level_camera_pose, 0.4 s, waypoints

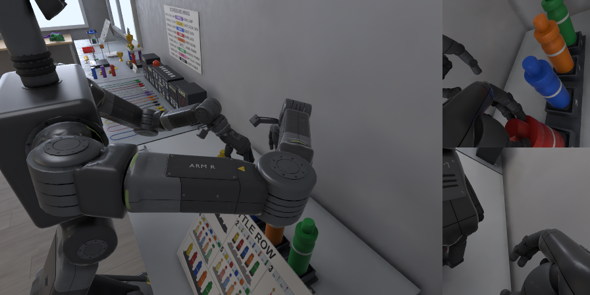R 179 490 708, 3 100 2, -1 -2 100, 42, tips 15 19 125, 24 75 126, 6 75 125, -10 41 66, -21 39 59. L 53 548 698, 4 100 -1, -94 4 34, 24, tips 15 -24 124, 24 -61 125, 6 -65 125, -10 -43 56, -22 -42 51. Base. Camera 732, -1 56 83, 100 1 0
R545622427503600502499498600042t500500500i500500500m500500500r500500500l500500500 L513637424504600499406504534024t500500500i500500500m500500500r500500500l500500500 B500500500

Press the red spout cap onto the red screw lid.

R545622427503600502499498600041i500499500l500500499 L513637424504600499406504534035t500503500i500490500m500494500r500502506l500501503
